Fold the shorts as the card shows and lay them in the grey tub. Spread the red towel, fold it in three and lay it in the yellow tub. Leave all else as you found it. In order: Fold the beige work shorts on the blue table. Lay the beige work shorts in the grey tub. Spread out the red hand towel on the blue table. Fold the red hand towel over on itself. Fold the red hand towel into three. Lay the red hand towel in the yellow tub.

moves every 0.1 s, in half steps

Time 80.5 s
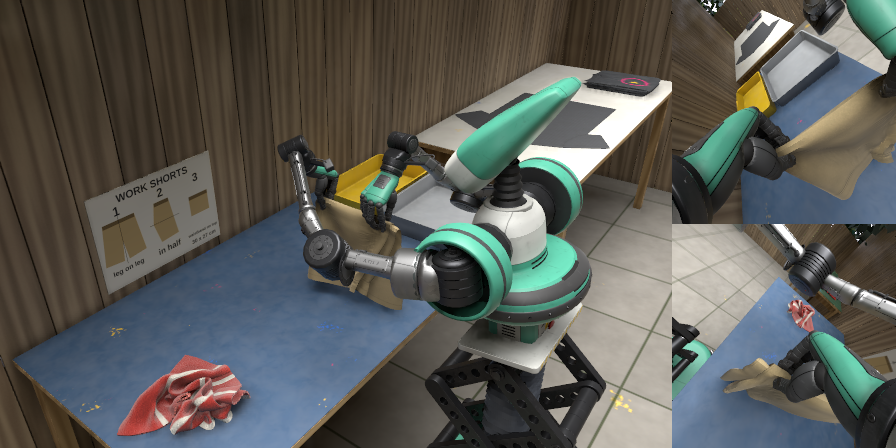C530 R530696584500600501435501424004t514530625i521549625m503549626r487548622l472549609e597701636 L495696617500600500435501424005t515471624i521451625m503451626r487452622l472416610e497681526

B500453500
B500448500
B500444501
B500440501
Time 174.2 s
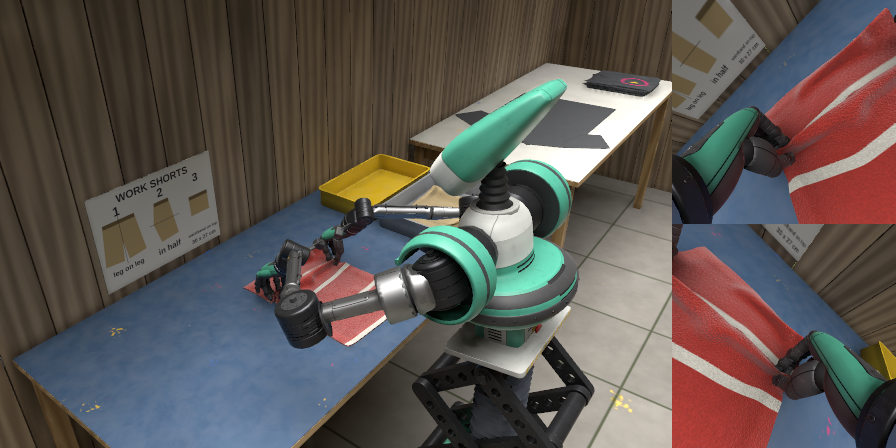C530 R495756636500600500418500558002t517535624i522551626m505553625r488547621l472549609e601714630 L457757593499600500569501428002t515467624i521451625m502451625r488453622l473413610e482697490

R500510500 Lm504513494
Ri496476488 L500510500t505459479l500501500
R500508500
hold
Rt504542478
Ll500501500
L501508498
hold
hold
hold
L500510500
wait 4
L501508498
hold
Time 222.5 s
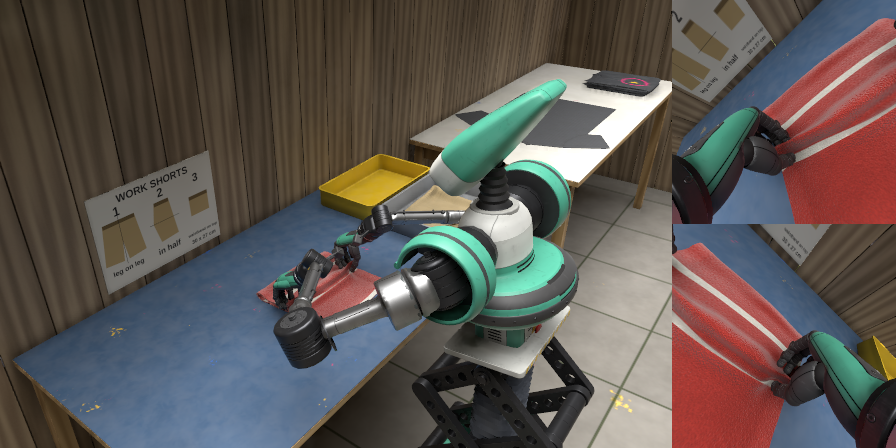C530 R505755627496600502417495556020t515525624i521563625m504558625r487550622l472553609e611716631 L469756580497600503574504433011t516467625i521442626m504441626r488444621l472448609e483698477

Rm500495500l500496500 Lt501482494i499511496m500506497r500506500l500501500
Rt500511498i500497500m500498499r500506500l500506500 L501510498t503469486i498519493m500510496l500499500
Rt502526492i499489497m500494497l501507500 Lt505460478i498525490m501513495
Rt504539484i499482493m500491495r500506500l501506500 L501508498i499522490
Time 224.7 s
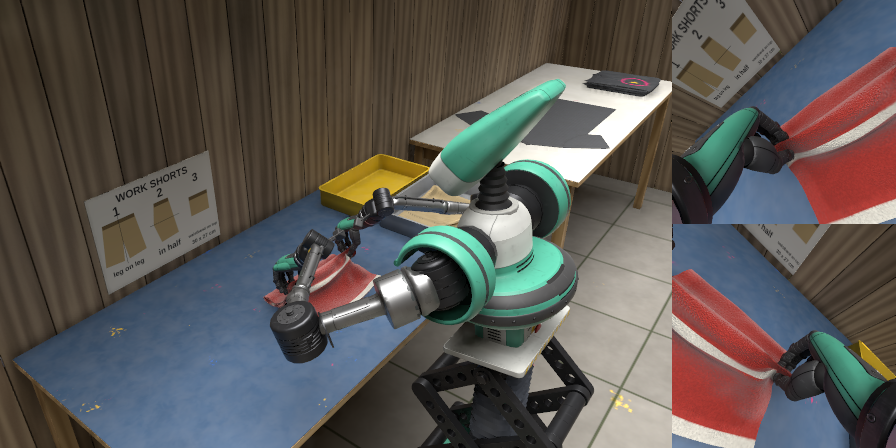C530 R507741625497600502417496556004t517537623i520559625m505555626r487551622l472552609e609713633 L471741579497600502574504433003t516463624i520445626m503445625r487449623l473449609e481693476

R507462496503500503500i500477491r500497500 L505460495503500503500r501502499
R508462494503500503500 L505462495503500503500r500502499e496482493
R505460495501500504500t503536481i500476490m501484493 L505462495503500503500i499525488l500501500e496480493
R505460495501500504500r501497499l500499500 L505460495503500503500
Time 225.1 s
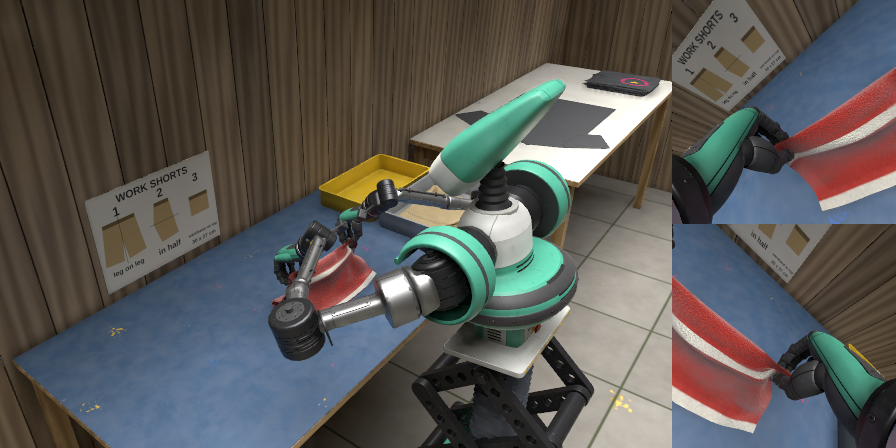C530 R508732624494600504417493556004t518537623i520559626m506555627r487550623l472551609e610711635 L471732578494600505574508433003t516463624i520445626m503445625r487450622l473450609e481690474

R505460495503500503500i500476489m499484492 L505460497503500503500
R505462497505500503500t502537480e498484508 L505462497503500505500
R503462497505500505500 L503462497505500505500
R505462497504500507500 L505462497505500505500
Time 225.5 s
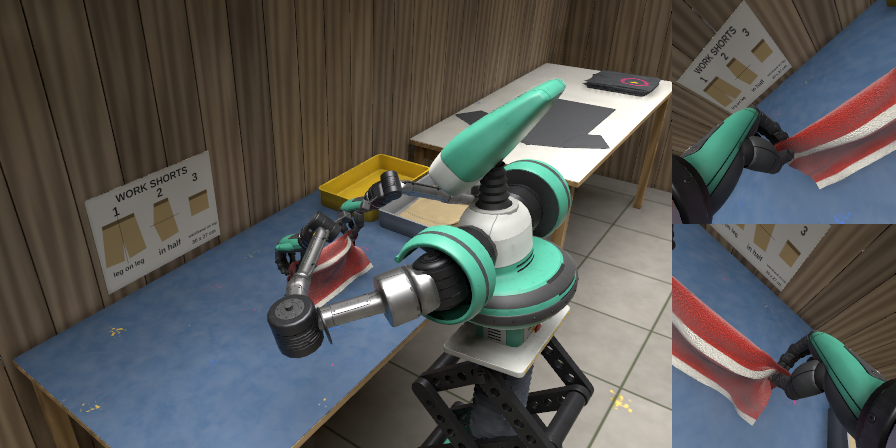C530 R509724624491599507418488556004t519537623i520559626m509555627r487549622l472550609e609708636 L472724578491599508574512434003t516463624i520445626m503445625r487450622l473450609e480687473

R505464497504500507500 L505464497507500506500
R503466497506500508500 L505464497506500508500
R503468497506500508500 L503466497506500508500i499525488
R503468497506502508500 L503470497506500508500
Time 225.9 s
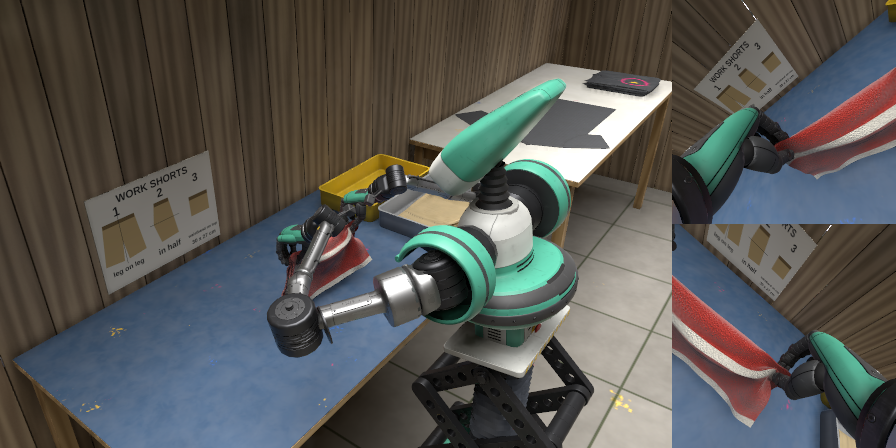C530 R509716623485598511418481555004t519537623i520559626m509555627r487549622l472550609e609707637 L473716577485598513573519434003t516462624i520445626m503444626r487450622l473450609e480685471

R502470499504502507500 L502472499506500508500
R502474499504500507500 L502474499507500506500r500503499
R502476499504500507500 L502476499505500505500
R502478499504500507500 L502478499505500505500
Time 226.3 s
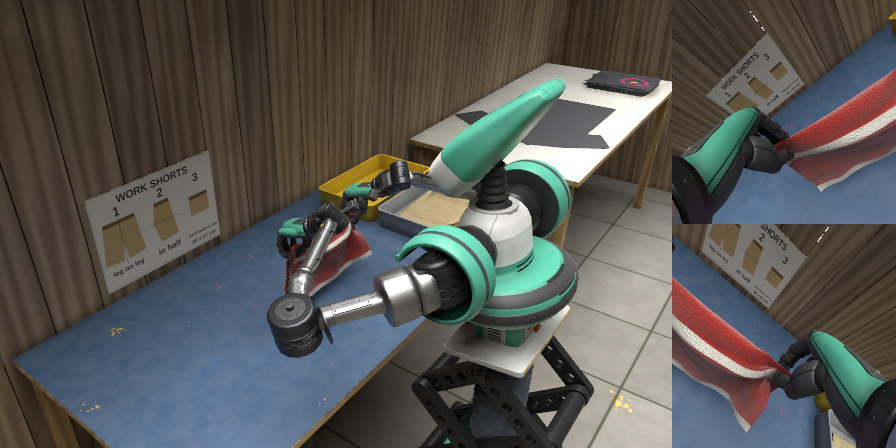C530 R509711623480597514420476555004t519538623i520559626m509555627r487549622l472550609e610706637 L473711577481597517572525435003t516462624i521444626m503444626r487450622l473450609e480684470

R502482499505500505500l501499500 L502480499505500505500
R502488499503500505500 L501486498m501512494
hold
hold
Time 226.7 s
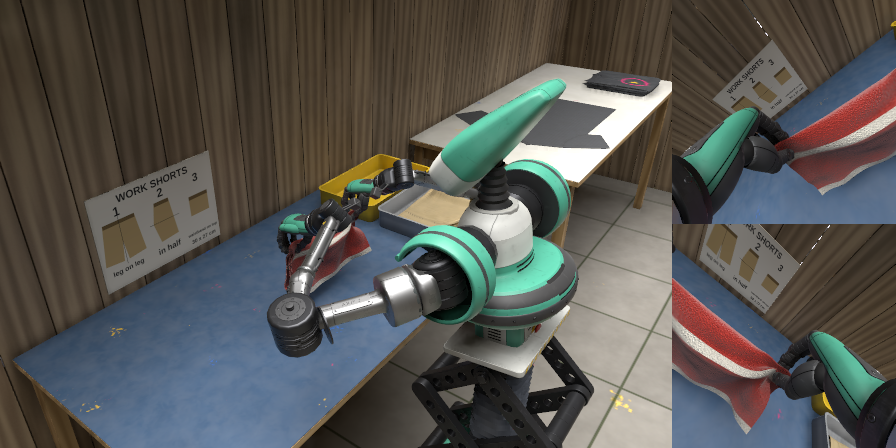C530 R510708623476596516421471554004t519538623i520559626m509555627r487550623l473549609e610705638 L473708577478596519571529436003t516462624i521444626m502444626r486451622l473450609e480684470

Lm502512494
hold
hold
hold
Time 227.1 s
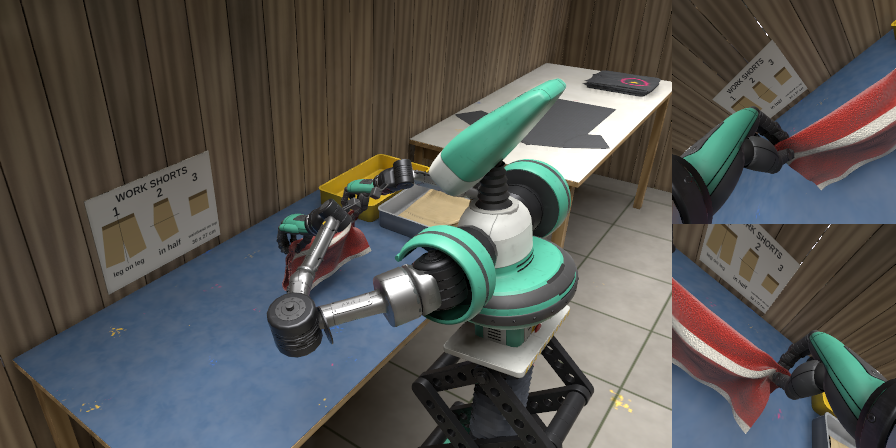C530 R510708623476596516421471554004t519538623i520559626m509555627r487550623l473549609e610705638 L473708577478596519571529436003t516462624i521444626m503445626r486451622l473450609e480684470

hold
hold
hold
hold
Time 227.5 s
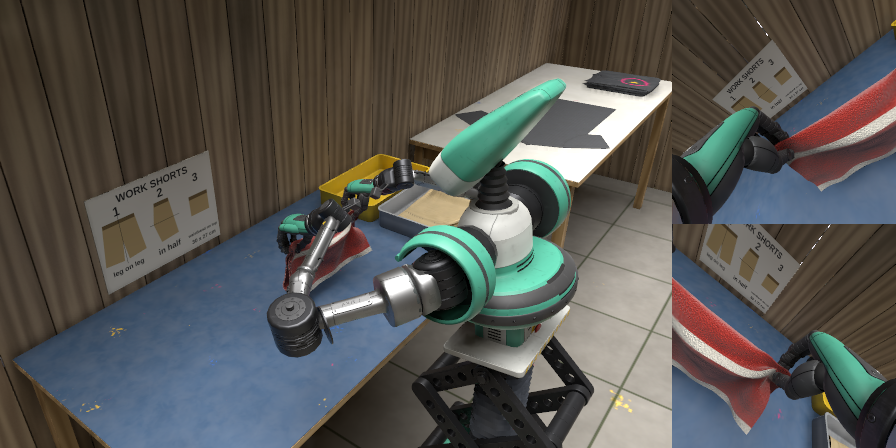C530 R510708623476596516421471554004t519538623i520559626m509555627r487550623l473549609e610705638 L473708577478596519571529436003t516462624i521444626m503445626r486451622l473450609e480684470

hold
hold
hold
hold
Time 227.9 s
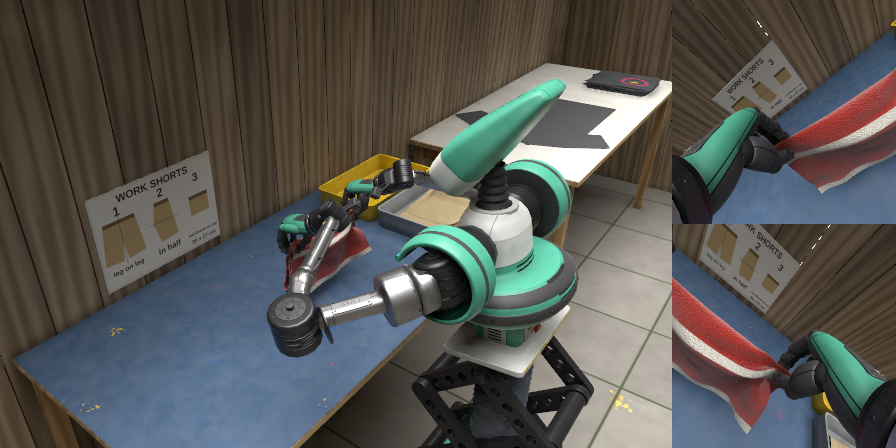C530 R510708623476596516421471554004t519538623i520559626m509555627r487550623l473549609e610705638 L473708577478596519571529436003t516462624i521444626m503445626r486451622l473450609e480684470

hold
hold
hold
R495496505 L497496505502500501500
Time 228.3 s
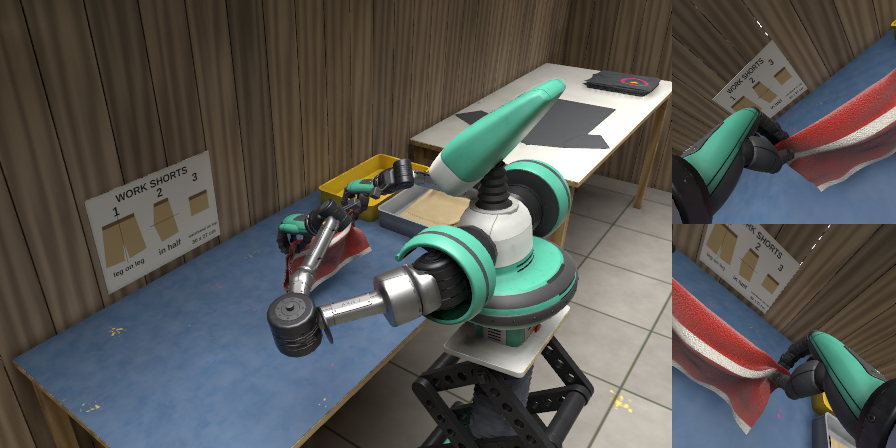C530 R510708623476596516421471554004t519538623i520559626m509555627r487550623l473549609e610705638 L473708577478596519571529436003t516462624i521444626m503445626r486451622l473450609e480684470

R491492512501500502500 L491492512501500502500
R485488517 L486490515501500502500
R485488519503500503500 L485488519503500503500
R482486520503500505500 L482486520503500503500
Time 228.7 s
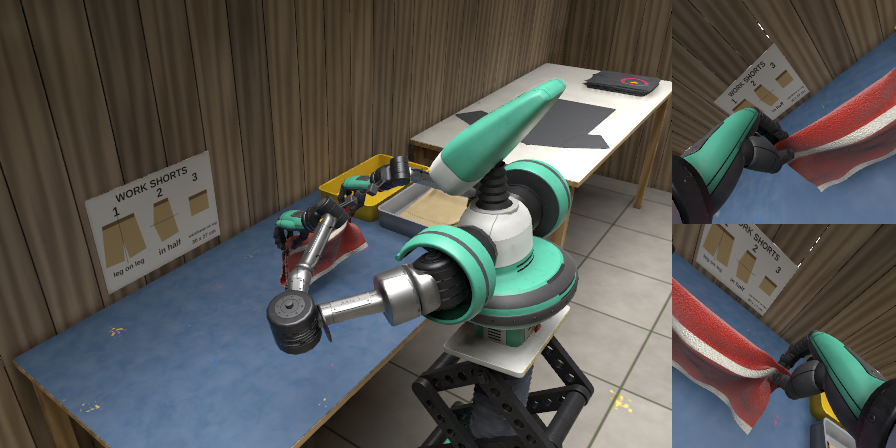C530 R507706626475595517421470553004t519538623i520559626m509555627r487550623l473549609e609705638 L470706580477595521571531436003t516462624i521444626m503444626r486451622l473450609e480684472

R479484524503500505500 L480484522503500503500
R477484525503500505500 L477484525505500505500e495492517
R476484527503500505500e490488506 L474484528505500505500
R473484530505500505500 L473484530505500505500
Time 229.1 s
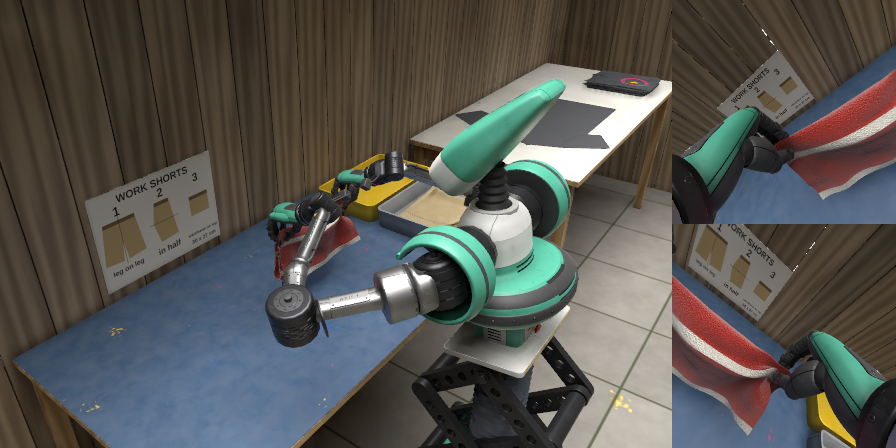C530 R502703631472594519422466552004t519538623i520559626m509555627r487550623l473549609e607703638 L465703586474594523570535437003t516462624i521444626m503444626r486451622l473450609e479683476

R473484532504502507500 L473486530505500503500
R471486532504500507500 L471486530505500505500
R471488532504500507500 L471488532505500505500
R470490534505500505500 L470490534505500505500
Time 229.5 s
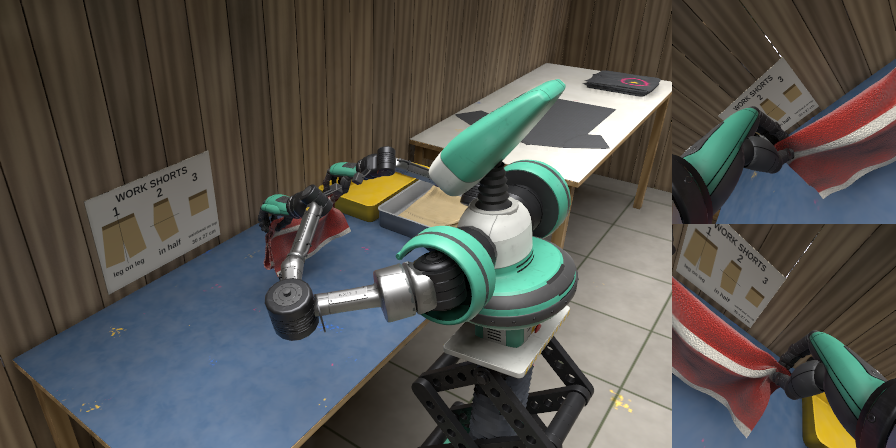C530 R495700638468592522423461551004t519538623i520559626m509555628r487550623l473549609e604702638 L459700593471592526568539438003t516461624i521444627m503444626r486451622l473450609e478683481

R470492536505500505500 L470492536505500505500
R469494533504500507500 L470494536505500505500
R470496534504502507500 L469496533507500506500
R470496534504502507500 L469496531507500506500e500496523
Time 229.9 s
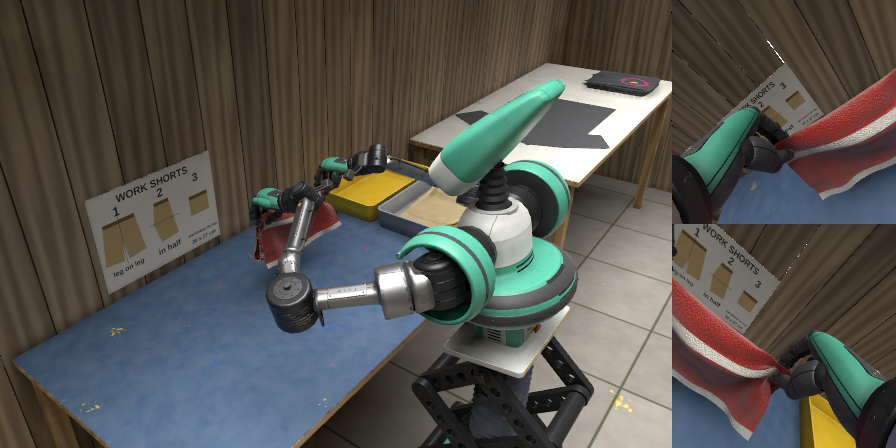C530 R488699646465590524425457550004t519538623i520559626m509555628r487550623l473549609e601701638 L452699600468590529567543440003t516461624i521444627m503444626r486451622l473450609e478684487

R471494532504500507500 L471496532505500505500
R473496530504500507500 L473494532505500505500
R475496531504500507500 L475496531505500505500
R476496529 L474496528505500505500
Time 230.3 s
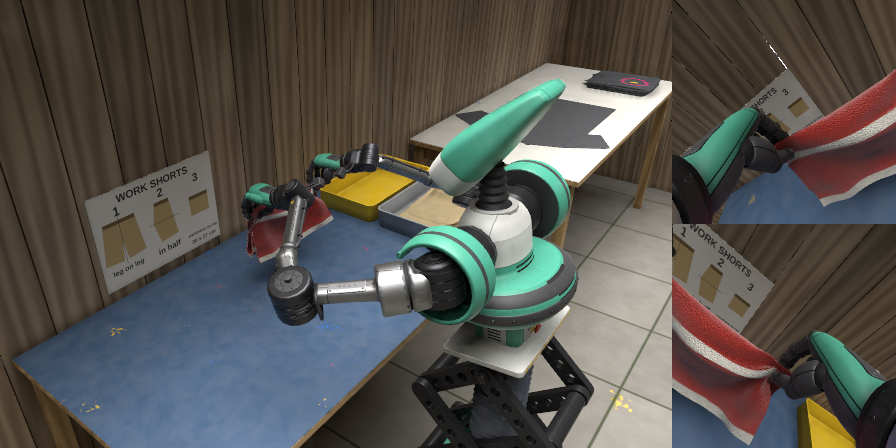C530 R483698652461588527427453549003t519539623i520559626m509555628r487550623l473549609e598701637 L446698607465588532565547441003t516461624i521444627m503444626r486451622l473450609e479684493

R477496525503502505500 L477496525505500505500
R478498521503502505500 L480498522505500505500
R480500520503500505500e492492500 L480500520
R485498519503500505500 L485498519503502503500
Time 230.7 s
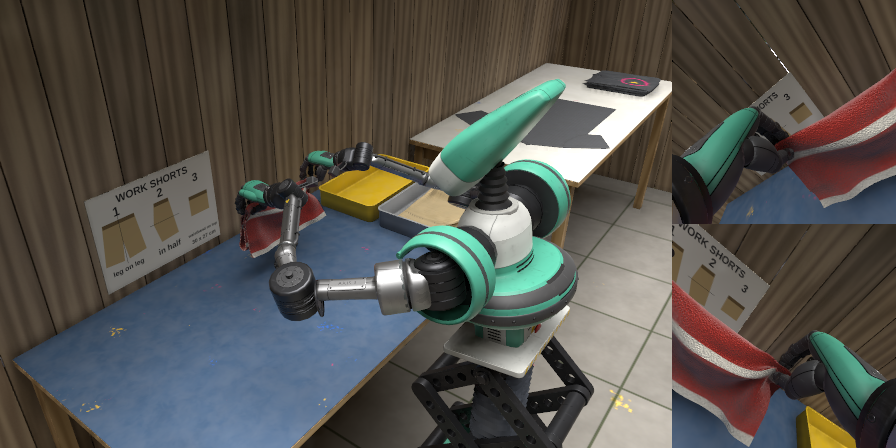C530 R477698658458586528428450548003t519539623i520559626m509555628r487550623l473549609e595700636 L440698613462586534564551442003t516461624i521443627m503444626r486451622l473450609e479684498

R490498516 L488498513
R494500507501500502500 L494500507m502513493
hold
hold
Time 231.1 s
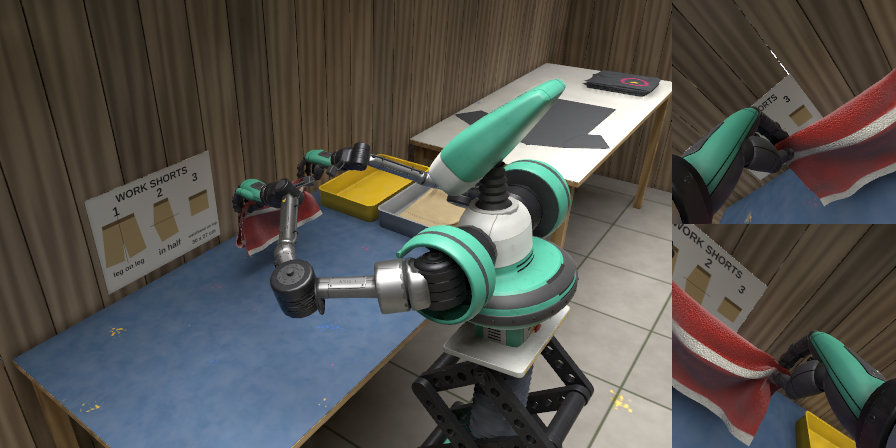C530 R475698660457585529429448548003t519539623i520559626m509555628r487550623l473549609e594699636 L438698615462585535563552442002t516461624i521443627m503444626r486451622l473450609e480684499

R502498501
hold
hold
L500498500
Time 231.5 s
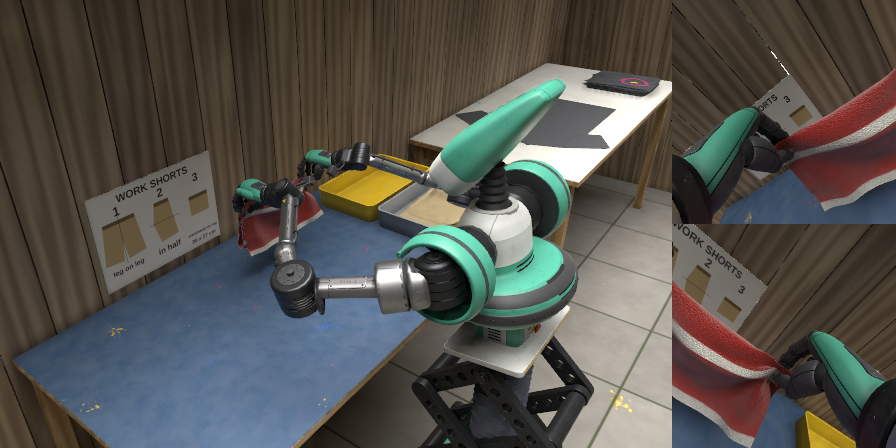C530 R475698660457585529429448548003t519539623i520559626m509555628r487550623l473549609e594699636 L439698615462585535563552442002t516461624i521443627m503444626r486451622l473450609e479684499

hold
hold
hold
hold
